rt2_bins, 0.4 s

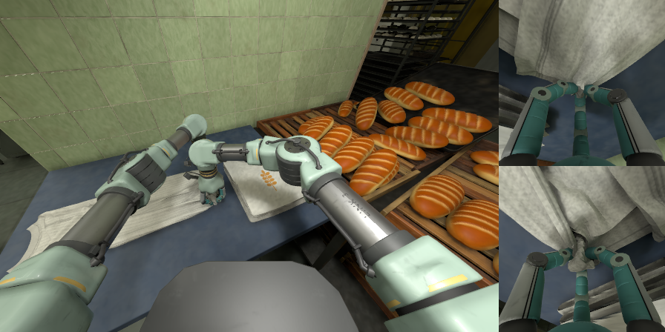R 510 137 16, 0 0 -100, 74 -67 0, 9, tips 0 -18 145, 13 6 147, -4 2 146. L 687 205 19, 7 0 -100, -7 100 -1, 6, tips 0 9 147, 13 -7 145, -5 -6 147. Base. Head 0 42. Camera 110 1 561, 74 0 -67, 0 -100 0

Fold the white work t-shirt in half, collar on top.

0 128 128 128 128 128 128 254 128 128 128 128 128 128 128 128 128 126 129 128 128 128 128 254 128 128 128 128 128 128 128 128 128 128 128 128 128 128
